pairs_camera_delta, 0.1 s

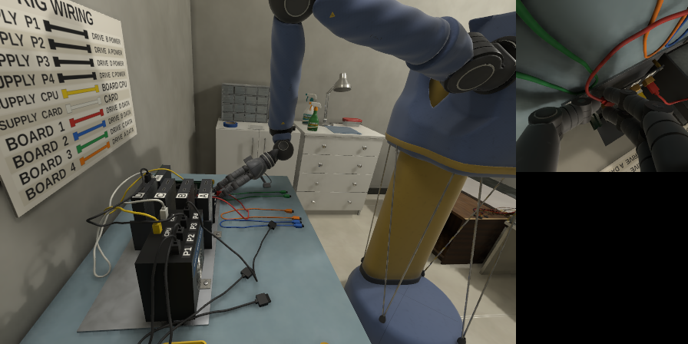R -125 65 808, -82 55 -13, 6 -14 -99, 2, tips 0 -13 177, 15 11 179, -15 11 178. Base. Camera 1231, 7 -91 -41

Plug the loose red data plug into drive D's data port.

position x=-1 y=+0 z=+0 rotation rx=+0.0 ry=-0.1 rz=+0.0 grip=-2 thumb thumb_x=+0 thumb_y=+6 thumb_z=+0 index index_x=+0 index_y=+0 index_z=-1 middle middle_x=+0 middle_y=-5 middle_z=+0 | base forward=+0 left=+0 turn_left=+0.0
